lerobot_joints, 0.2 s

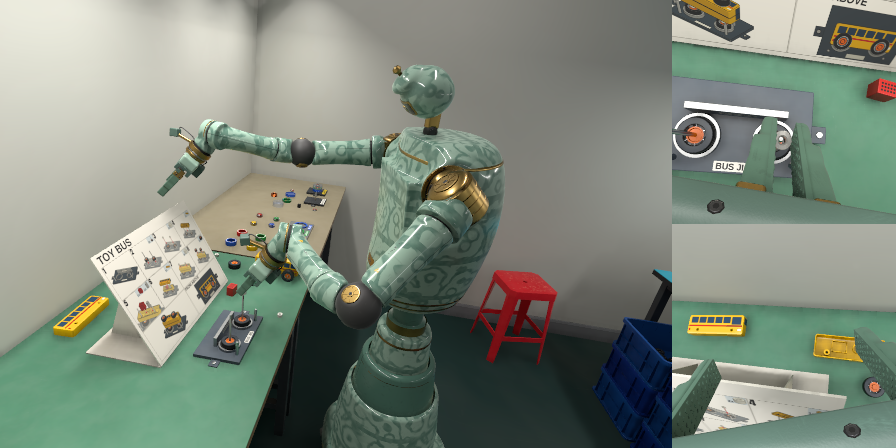R joints 83 13 -58 49 67 -80 -130, 750 -170 327, 64 3 -77, 4 -100 0, 110. L joints 50 27 -68 105 53 -88 -106, 505 64 127, 52 -20 -83, -36 -93 0, 13. Torso joints 395. Base. Camera 448 1027 720, -16 -91 -37, -98 13 12
{"right_j1.pos": 83.5, "right_j2.pos": 13.3, "right_j3.pos": -58.0, "right_j4.pos": 48.6, "right_j5.pos": 66.8, "right_j6.pos": -80.1, "right_j7.pos": -129.5, "right_grip.pos": 100, "left_j1.pos": 49.9, "left_j2.pos": 27.4, "left_j3.pos": -68.0, "left_j4.pos": 104.9, "left_j5.pos": 52.7, "left_j6.pos": -88.0, "left_j7.pos": -106.0, "left_grip.pos": 12, "t1.pos": 395.4, "forward.pos": 0.0, "left.pos": 0.0, "turn_left.pos": 0.0}

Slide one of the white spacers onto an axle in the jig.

{"right_j1.pos": 83.5, "right_j2.pos": 13.3, "right_j3.pos": -58.0, "right_j4.pos": 48.6, "right_j5.pos": 66.8, "right_j6.pos": -80.1, "right_j7.pos": -129.5, "right_grip.pos": 100, "left_j1.pos": 49.5, "left_j2.pos": 27.0, "left_j3.pos": -68.3, "left_j4.pos": 103.7, "left_j5.pos": 51.6, "left_j6.pos": -86.5, "left_j7.pos": -106.7, "left_grip.pos": 9, "t1.pos": 395.4, "forward.pos": -0.1, "left.pos": 0.0, "turn_left.pos": 0.0}
